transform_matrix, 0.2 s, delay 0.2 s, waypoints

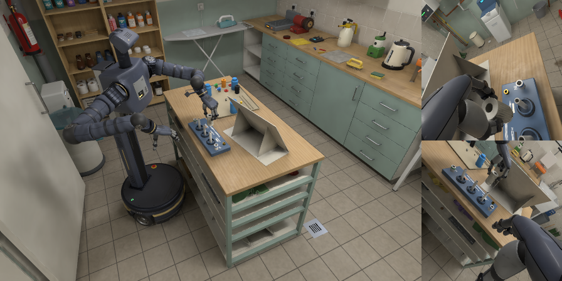R 432 -363 1094, 0 0 -100, 56 83 0, 96, tips 15 -12 123, 21 106 124, 4 106 125, -13 107 122, -28 104 102. L 566 -19 1044, 0 0 -100, -92 39 0, 32, tips 15 -22 124, 24 -69 125, 7 -69 125, -10 -43 56, -22 -42 51. Base. Camera 994 -1260 1930, -26 73 -63, 96 29 -5
right matrix: -0.826 0.564 0.005 0.432 0.564 0.826 0.000 -0.363 -0.004 0.003 -1.000 1.094; gripper: 0.096; thumb: 0.015 -0.012 0.123; index: 0.021 0.106 0.124; middle: 0.004 0.106 0.125; ring: -0.013 0.107 0.122; little: -0.028 0.104 0.102
left matrix: -0.391 -0.920 -0.005 0.566 -0.920 0.391 0.001 -0.019 0.001 0.005 -1.000 1.044; gripper: 0.032; thumb: 0.015 -0.022 0.124; index: 0.024 -0.069 0.125; middle: 0.007 -0.069 0.125; ring: -0.010 -0.043 0.056; little: -0.022 -0.042 0.051
base: 0.000 0.000 0.000

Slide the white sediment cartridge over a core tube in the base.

right matrix: -0.826 0.564 0.005 0.431 0.564 0.826 0.001 -0.363 -0.003 0.003 -1.000 1.093
left matrix: -0.392 -0.920 0.000 0.573 -0.920 0.392 -0.001 -0.059 0.001 0.000 -1.000 1.052; gripper: 0.018; thumb: 0.016 -0.039 0.120; index: 0.022 -0.062 0.123; middle: 0.005 -0.060 0.122; little: -0.021 -0.041 0.051
